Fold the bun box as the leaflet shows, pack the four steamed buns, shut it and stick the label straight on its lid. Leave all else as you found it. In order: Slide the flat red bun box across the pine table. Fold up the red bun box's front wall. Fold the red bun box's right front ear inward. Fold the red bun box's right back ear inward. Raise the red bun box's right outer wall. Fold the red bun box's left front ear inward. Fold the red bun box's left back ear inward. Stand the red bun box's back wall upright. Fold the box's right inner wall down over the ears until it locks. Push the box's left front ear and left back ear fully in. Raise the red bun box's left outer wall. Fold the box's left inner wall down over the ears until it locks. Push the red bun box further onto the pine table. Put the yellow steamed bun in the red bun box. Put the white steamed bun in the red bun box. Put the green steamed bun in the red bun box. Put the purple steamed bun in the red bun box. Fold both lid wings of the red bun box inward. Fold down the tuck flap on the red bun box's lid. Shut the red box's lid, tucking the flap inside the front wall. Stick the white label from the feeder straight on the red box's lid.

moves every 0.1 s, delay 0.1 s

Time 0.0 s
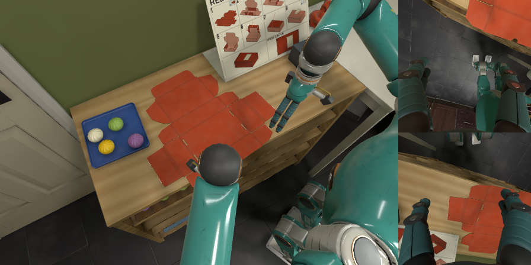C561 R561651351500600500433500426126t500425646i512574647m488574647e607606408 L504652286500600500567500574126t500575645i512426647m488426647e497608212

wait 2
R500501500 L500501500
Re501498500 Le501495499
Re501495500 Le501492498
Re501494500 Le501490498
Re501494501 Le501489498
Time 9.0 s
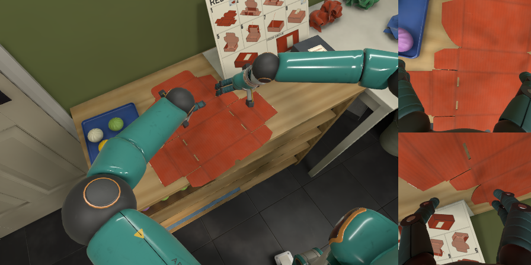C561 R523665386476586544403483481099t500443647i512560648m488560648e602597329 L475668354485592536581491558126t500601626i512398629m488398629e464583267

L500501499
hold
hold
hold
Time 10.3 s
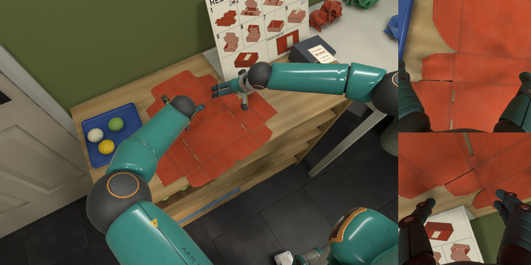C561 R522675390475585546404482480112t500435646i512564647m488564647e599604326 L475679356484591537581490558126t500601626i512398629m488398629e466590269

R500511499 L500511500
R501510499 L500506501
hold
L500503500500499500500m500502501
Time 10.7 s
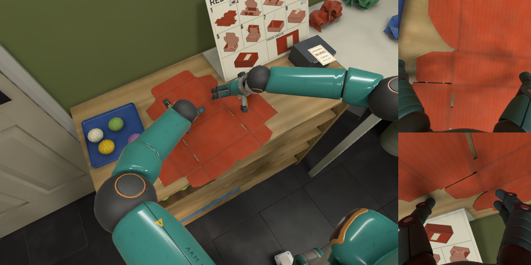C561 R522676389476584548403484479111t500435646i512564647m488564647e597605325 L475682356484591537581491558126t500601626i512398629m488396627e467593270

Rt500499500 L499502500
Lm500503502
L500501501501500499500m500503502
R500507500 L500503501
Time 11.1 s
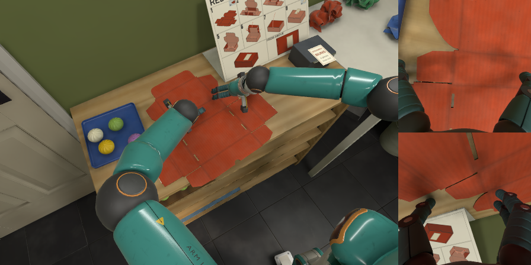C561 R522676389477585548403485479111t500435645i512564647m488564647e597606325 L475682356482591536581493559126t500601626i512398629m488397628e468593271

R500506500 L500505501
L500505501
Rt500499500
Lm500503502
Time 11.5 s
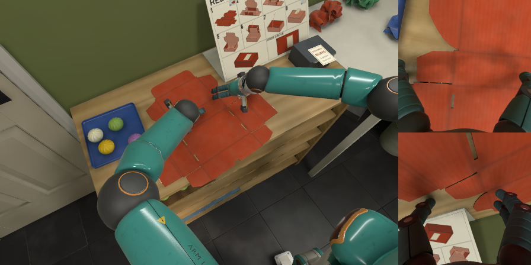C561 R522676389476585548403484479112t500435645i512564647m488564647e597606325 L475683356481591536581494559126t500601626i512398629m488397628e468593271

Rt500498500 L500504501
R502506498 L501504500
R507503491498503503500 L504502494
R513501483497506505500 L509501486e490491492
R519499474496509507500e538487516 L513501479m500503502
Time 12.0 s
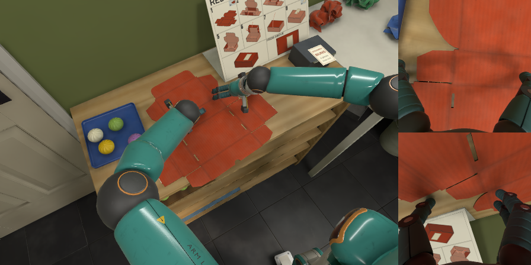C561 R523676388476585548403484480112t500435646i512564647m488564647e599605326 L476683355481591536581494558126t500601626i512398629m488398628e468593271

R524498467495513509500e541487515 L516502474
R526498464494515510500e540491511 L516502471
R525498466494515510500 L516503471
R520500473495512508500 L513503476m500501500
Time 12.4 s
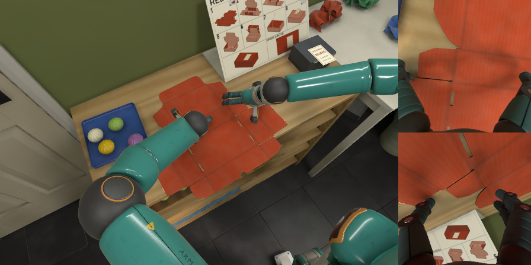C561 R532674376475584548404473497112t500435646i512564647m488564647e615599333 L482682346482591536581493558126t500601626i512398629m488399630e464588267

R515500481496509505500 L509502482m500500499
R508494489497506503500 L505495490m500499499
R503487492t500503500i500496500m500496500 L502488494500498497500
R502487477498506504500t500505501i500497501m500497501 L501489488495495495500m500497497
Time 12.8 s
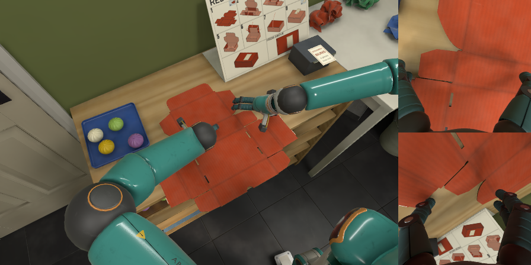C561 R539673368475585547407466511112t500434646i512564647m488564647e623599334 L486681338482591536581493558126t500601626i512398629m488401631e461586264

R503495457496511506500t500514502i500490502m500490502e504500500 L502496478490491493500m500497498
R504501447495514506500t500501500i500497500m500497500e501505499 L503502473487489491500
R503501447495515507500t500504499i500494499m500494499e498509499 L502503473486489491500
R503501447495515507500t500504499i500498499m500498499e496513498 L501504473486489492500
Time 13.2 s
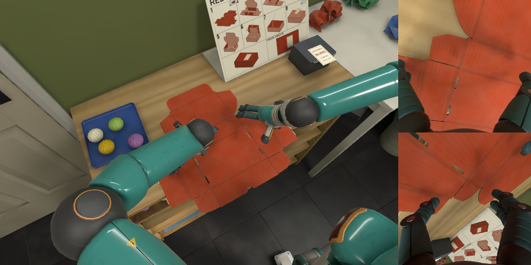C561 R541669353475585546412460525096t500443647i512557648m488557648e625598335 L487679330488596524573493568126t500601626i512398629m488399629e459583261

R503502446494514507500t500506500i500496500m500496500e492515497 L502506473486489492500
R502500447494514507500t500499500i500498500m500498500 L502506477489491493500
R502501447494515507500t500505500i500492500m500492500 L502509480492494495500
R501501449495516507500t500509499i500489499m500489499 L503510486495497498500
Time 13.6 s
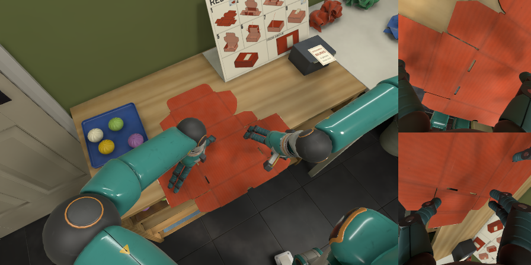C561 R542669329476586545424454547090t500446646i512553647m488553647e622604333 L488680319498600504561498579126t500601626i512398629m488398628e457584259

R500501453495515507500t500510499i500489500m500489500e480521491 L503511492498499499500
R499502461495514507500t500508500i500490500m500490500e482518491 L503513495
R497502470495513506500t500505500i500495500m500495500 L502514497
R495505481496511505500t500505500i500495500m500495500 L501510498
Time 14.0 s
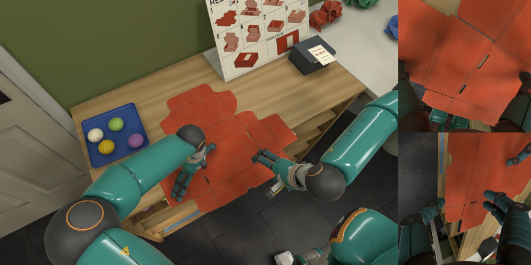C561 R543669310476587544442451565069t500455646i512541647m488541647e615613330 L490685314500600500559500581126t500601626i512397628m488397628e457586258

R494509490497509504500t500507500i500495500m500495500 L500509497i500502501
R494517495497508504500t500504500i500495500m500495500 Lt500501500i500503502
R494523497498506503500t500505500i500496500m500496500 Lm500502502
R497517499499503502500t500505499i500496499m500496499 Li500503502m500503502
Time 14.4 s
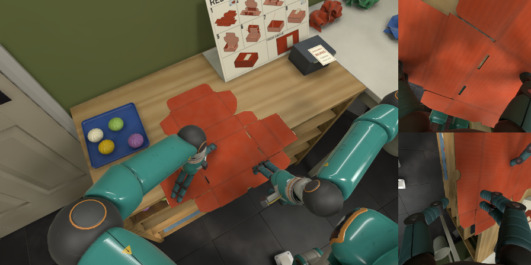C561 R541674303477587543455451575056t500462646i512536647m488536647e611620326 L490685314499600500559500581126t500602625i512396627m488396627e457587259

R499506500t500514497i500490498m500490498 Li500503502
R499500501500500500500t500504500i500497500m500497500 Li500503502
R499500501t500498501i500502501m500502501 Lm500502502
Lt500499501
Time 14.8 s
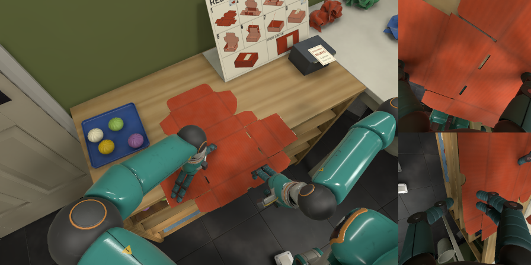C561 R540678303477587543458451577040t500472644i512528646m488528646e611624324 L490685314499600500559501581126t500603625i512398628m488397628e457587259

hold
Rt500498500 Lt500498501m500503502
hold
R499499502
Li500503502m500503502
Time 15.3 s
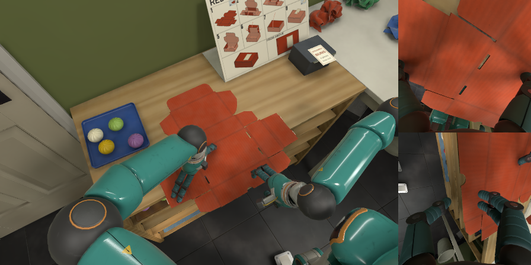C561 R540678303477587543458451577050t500466646i512532647m488532647e611624324 L490685314499600500559501581126t500602625i512397628m488397628e457587259

hold
hold
R497504507501500500500
R493507514502501501500 Lt500498501
R491505519e500495503
